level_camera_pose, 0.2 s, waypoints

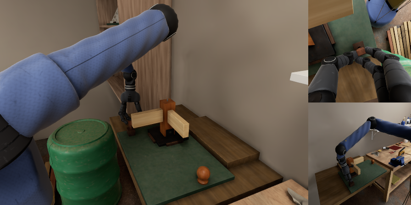R -149 522 1021, -3 98 -19, -100 -3 0, 2, tips 0 -15 175, 15 22 178, -15 -4 173. Base. Camera 606, -1 38 93, 100 2 0
R463631505497598481400497500002t500500500i500500500m500500500 B500500500

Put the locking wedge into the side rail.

R464623505497598481400497500000t500518491i500479492m500495497
